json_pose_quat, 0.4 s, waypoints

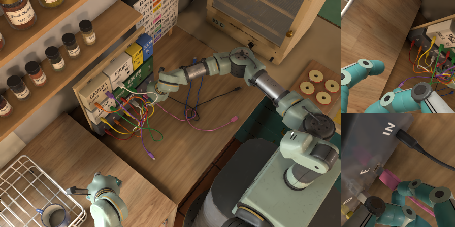R 652 -80 58, 40 5 -92, -91 -7 -40, 12, tips 0 28 99, 7 4 144, -6 3 144. L 485 338 298, 58 -27 -77, 70 -32 64, 41, tips 0 -29 102, 24 -14 147, -25 -14 146. Base. Camera 148 435 1333, 27 -36 -89, -77 -64 2
{"right": {"position": [0.652, -0.080, 0.058], "rotation": [0.155, -0.718, 0.665, -0.132], "gripper": 0.012, "thumb": [0.000, 0.028, 0.099], "index": [0.007, 0.004, 0.144], "middle": [-0.006, 0.003, 0.144]}, "left": {"position": [0.485, 0.338, 0.298], "rotation": [0.286, 0.791, 0.508, 0.184], "gripper": 0.041, "thumb": [0.000, -0.029, 0.102], "index": [0.024, -0.014, 0.147], "middle": [-0.025, -0.014, 0.146]}, "base": [0.000, 0.000, 0.000]}

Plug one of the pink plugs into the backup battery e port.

{"right": {"position": [0.658, -0.077, 0.053], "rotation": [0.152, -0.722, 0.664, -0.123], "gripper": 0.000, "index": [-0.001, 0.004, 0.140], "middle": [0.002, 0.002, 0.140]}, "left": {"middle": [-0.025, -0.015, 0.146]}}
